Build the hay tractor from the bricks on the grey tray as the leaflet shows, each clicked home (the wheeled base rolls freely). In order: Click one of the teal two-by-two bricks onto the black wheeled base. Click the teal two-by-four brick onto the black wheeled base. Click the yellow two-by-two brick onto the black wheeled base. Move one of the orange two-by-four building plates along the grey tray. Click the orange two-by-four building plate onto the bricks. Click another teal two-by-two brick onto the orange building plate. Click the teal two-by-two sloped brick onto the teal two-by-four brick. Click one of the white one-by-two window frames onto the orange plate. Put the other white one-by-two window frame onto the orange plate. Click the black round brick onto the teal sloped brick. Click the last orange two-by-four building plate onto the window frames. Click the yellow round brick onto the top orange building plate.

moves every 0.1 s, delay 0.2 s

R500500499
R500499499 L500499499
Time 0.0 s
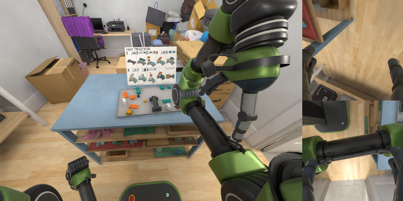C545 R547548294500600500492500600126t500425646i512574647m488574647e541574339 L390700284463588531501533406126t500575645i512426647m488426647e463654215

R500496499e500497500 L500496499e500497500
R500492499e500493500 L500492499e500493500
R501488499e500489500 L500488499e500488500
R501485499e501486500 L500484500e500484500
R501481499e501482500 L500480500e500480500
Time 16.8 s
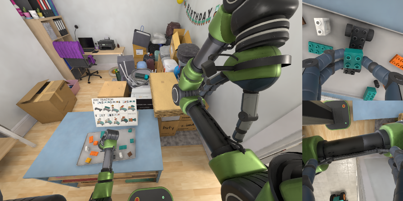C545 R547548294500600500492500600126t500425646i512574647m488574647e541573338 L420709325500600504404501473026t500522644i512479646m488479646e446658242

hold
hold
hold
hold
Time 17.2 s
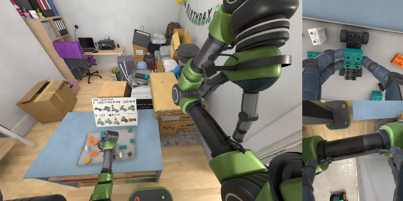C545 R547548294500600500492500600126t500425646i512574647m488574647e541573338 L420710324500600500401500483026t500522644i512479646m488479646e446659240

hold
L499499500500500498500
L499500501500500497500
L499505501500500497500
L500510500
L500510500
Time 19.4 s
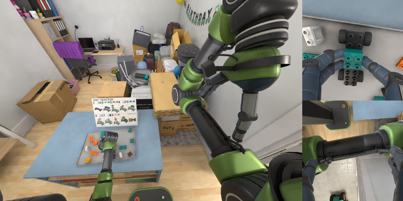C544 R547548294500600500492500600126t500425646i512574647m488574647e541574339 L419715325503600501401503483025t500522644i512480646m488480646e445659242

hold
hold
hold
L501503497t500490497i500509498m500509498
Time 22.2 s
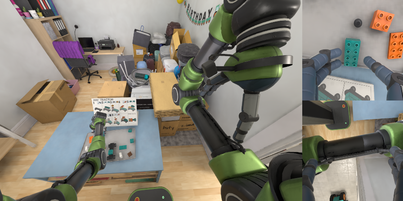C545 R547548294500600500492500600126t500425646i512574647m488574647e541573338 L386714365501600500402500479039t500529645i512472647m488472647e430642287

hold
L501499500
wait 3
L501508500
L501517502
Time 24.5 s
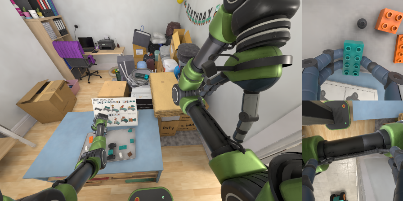C545 R547548294500600500492500600126t500425646i512574647m488574647e541573338 L389717364500600500402500479025t500521644i512478646m488478646e430642288

L548475454
L550481452499502499500
L547487455499502499500
L541493461
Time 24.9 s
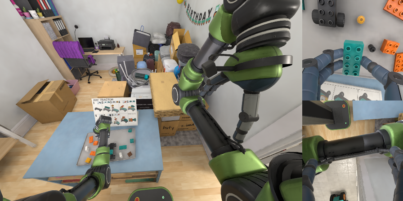C545 R547548294500600500492500600126t500425646i512574647m488574647e541573338 L402708351500600501402500481025t500521644i512478646m488478646e438652272

L531499469
L521504478
L513506487
hold
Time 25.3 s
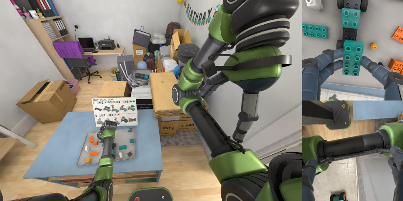C545 R547548294500600500492500600126t500425646i512574647m488574647e541573338 L416706338500600500402500482025t500521644i512478646m488478646e444657256

L503502497500501499500
hold
hold
L500499499500500500500
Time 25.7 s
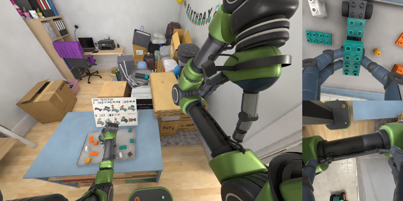C545 R547548294500600500492500600126t500425646i512574647m488574647e541573338 L417707337501600500401501483025t500521644i512478646m488478646e444657254

L500500499
L500506499500500499500
L500513498
L500515497
L500512497500500499500
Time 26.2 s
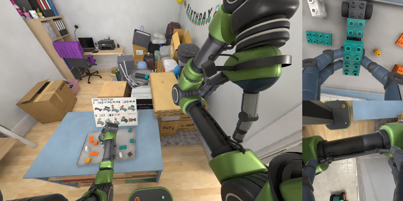C545 R547548294500600500492500600126t500425646i512574647m488574647e541573338 L417708337501600500401501483025t500521644i512478646m488478646e444657254

L500507497
L500504497
L500502497
L501501498
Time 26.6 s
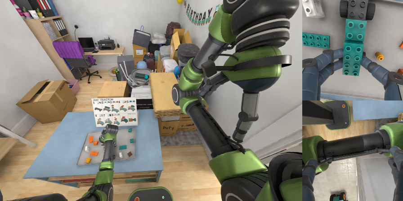C545 R547548294500600500492500600126t500425646i512574647m488574647e541573338 L417712336503600500401503483025t500521644i512478646m488478646e444657253

L501501499
L501501499
L500501499
L500501499
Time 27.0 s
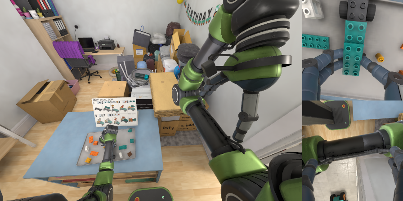C545 R547548294500600500492500600126t500425646i512574647m488574647e541573338 L417713336503600500401503483025t500521644i512478646m488478646e444657253

L500502499
L500503499
L500504499
L500506499t500478491i500521492m500521492
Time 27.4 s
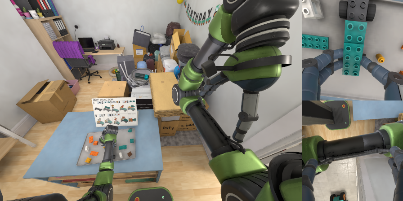C545 R547548294500600500492500600126t500425646i512574647m488574647e541573338 L417714336503600500401503483025t500521644i512478646m488478646e444657253

L500510499
L500513498
L500513498
Lt500476490i500520494m500519494
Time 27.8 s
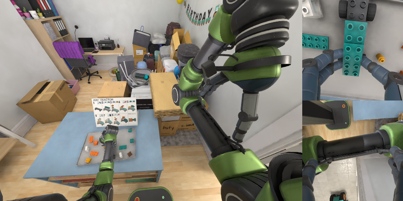C545 R547548294500600500492500600126t500425646i512574647m488574647e541574339 L417714337503600500401503483025t500521644i512479646m488478646e444657254

L500510497
hold
hold
L500505497t500488496i500510497m500510497
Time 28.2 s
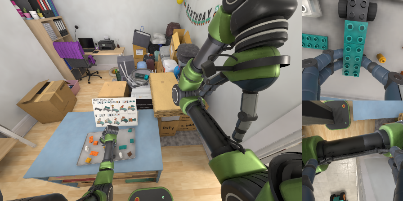C544 R547548294500600500492500600126t500425646i512574647m488574647e541574339 L417715337502600501401503483025t500521644i512478646m488478646e443657254

L500501497t500501500i500501500m500501500
L500499497t500502500i500499500m500499500
L500499498t500502500i500498500m500498500
L500497498t500502500i500498500m500498500
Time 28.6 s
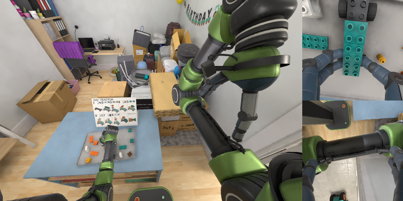C545 R547548294500600500492500600126t500425646i512574647m488574647e541574339 L417715337503600500401503483028t500522644i512477646m488477646e444657254

L500493498t500501500
L500483498
L496474496500501500500
L479473486500506500500t500502500i500499500m500499500
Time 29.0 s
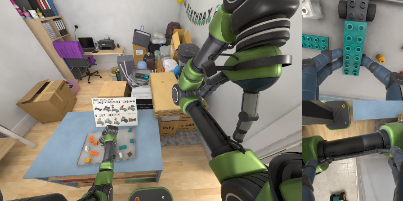C545 R547548294500600500492500600126t500425646i512574647m488574647e541573338 L417714336503600500401503483032t500524644i512475646m488475646e444657253

L459478473500511501500t500504501i500497500m500498500
L443488462500515501500m500497500
L436497458501516502500t500503501
L435505456501517502500m500499501
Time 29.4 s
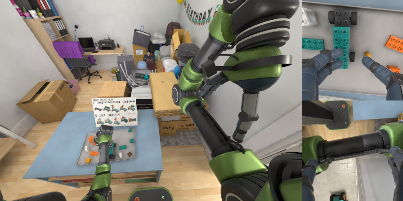C545 R547548294500600500492500600126t500425646i512574647m488574647e541573338 L409706331503600500400503491036t500527644i512474646m488474646e443658249

L437511458501517502500
L444515463500515502500
L454517469500512502500
L468516478500509502500
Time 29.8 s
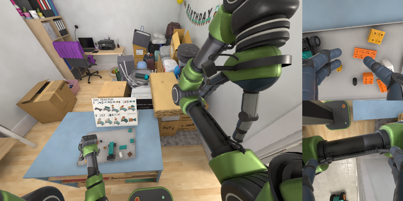C545 R547548294500600500492500600126t500425646i512574647m488574647e541573338 L386708316502600500401502512039t500528645i512472646m488472647e445659239

L480515486
L490510492501503501500
hold
hold
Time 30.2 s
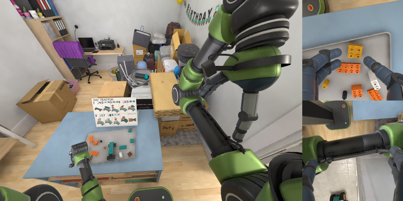C545 R547548294500600500492500600126t500425646i512574647m488574647e541574338 L378713310501600500402501519039t500528645i512472646m488472647e446659238

hold
hold
L500503502
L499506504
L498511504
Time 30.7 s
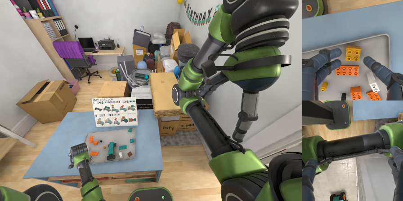C545 R547548294500600500492500600126t500425646i512574647m488574647e541574338 L377714310500600500402500520039t500528645i512472646m488472647e446659237

L499515502
L500515501
L500512500
L499506500
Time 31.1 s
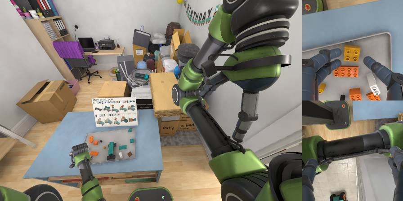C545 R547548294500600500492500600126t500425646i512574647m488574647e541574338 L376717311500600500402500520039t500528645i512472646m488472647e445659238

L498503499
L497501500
L496501500
L497502500
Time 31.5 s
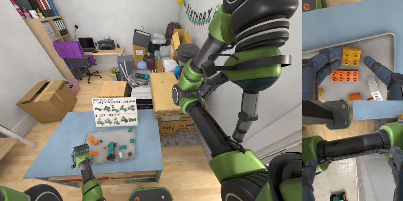C545 R547548294500600500492500600126t500425646i512574647m488574647e541574338 L376720311500600500402500520039t500528645i512472646m488472647e445659239

L499504500t500496501i500503501m500505500
L500505499i500510501m500506500
L500504499t500495500i500506500
Lt500494500i500506500m500506500
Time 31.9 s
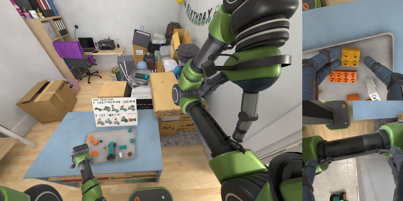C545 R547548294500600500492500600126t500425646i512574647m488574647e541574338 L375721312500600500402500520036t500527646i512473647m488474647e444659239

Lt500494498i500503499m500504499
Lt500487496i500509497m500509497
Lt500480491i500516494m500515494
Lt500479491i500517494m500517494
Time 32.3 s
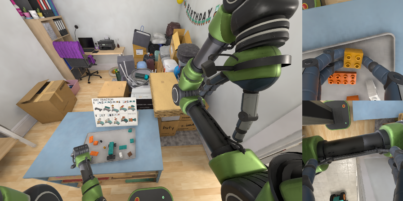C545 R547548294500600500492500600126t500425646i512574647m488574647e541574338 L375722312500600500402500520028t500524646i512478647m488478647e444659240

Li500518494m500517494
L501493499
L501481499
L508468500500502500500
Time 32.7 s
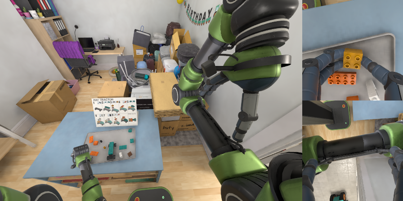C545 R547548294500600500492500600126t500425646i512574647m488574647e541574338 L375722312500600500402500520026t500521645i512479646m488479647e444659239

L520458502500505500500
L538460505500509500500
L555469507499513500500
L567480509499515499500
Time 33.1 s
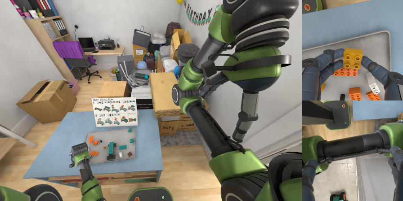C545 R547548294500600500492500600126t500425646i512574647m488574647e541574338 L378712312500600500403500523026t500521645i512479646m488479647e447659237

L573488510500517499500
L575492510500517499500
L576495510500518499500
L577497510500518499500
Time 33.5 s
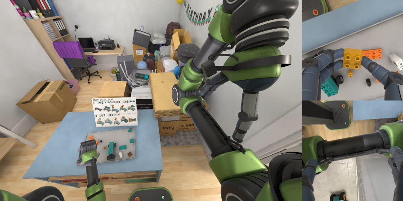C545 R547548294500600500492500600126t500425646i512574647m488574647e541574338 L396706315500600500407500537026t500521645i512479646m488479647e449658231

L577498510500518498500
L577499510500518498500
L577501510500518498500
L577505510499517498500
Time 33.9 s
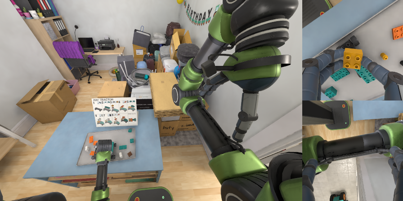C545 R547548294500600500492500600126t500425646i512574647m488574647e541574338 L421704319500600499417500555026t500521645i512479646m488479647e448658224

L577508510499517499500
L567514509500515499500
L549522506500511499500
L530526503500507498500
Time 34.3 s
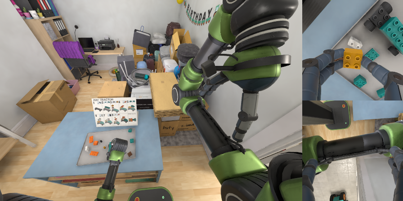C545 R547548294500600500492500600126t500425646i512574647m488574647e541574338 L449706323500600498431501572026t500521645i512479646m488479647e444658227

L514525502
L506519500
hold
L500505499
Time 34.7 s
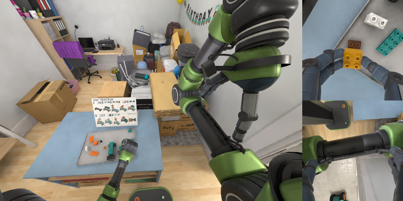C545 R547548294500600500492500600126t500425646i512574647m488574647e541574338 L459713324501600498437502577026t500521645i512479646m488479647e443658229

hold
hold
hold
Lt500481493m500518493
